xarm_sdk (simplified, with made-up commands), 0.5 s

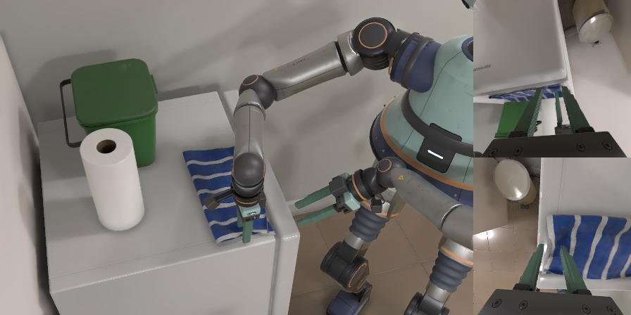R 473 -269 26, -2 -5 -100, -56 -82 5, 33. L 359 -188 45, 52 -59 -62, 75 66 0, 40. Camera 1081 198 1113, -53 -42 -74, -64 77 1
right.set_servo_cartesian([473.4, -268.9, 25.7, 177.0, -0.5, -34.4])
right.set_gripper_position(355)
left.set_servo_cartesian([359.3, -187.7, 45.0, -179.9, 51.9, 131.0])
left.set_gripper_position(425)

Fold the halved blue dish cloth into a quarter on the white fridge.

right.set_servo_cartesian([473.3, -268.4, 12.9, 177.0, -0.4, -34.3])
left.set_servo_cartesian([359.3, -187.8, 44.8, -179.9, 51.9, 131.1])
